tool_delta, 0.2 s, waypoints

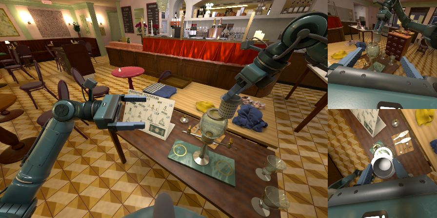R 245 196 357, -23 91 33, 82 0 57, 56. L -70 213 285, 99 7 9, 9 11 -99, 110. Base. Head 0 36. Camera 1438, 0 59 81, 100 0 0

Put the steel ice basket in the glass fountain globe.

R503500502500500500490 L500500500 B500500500
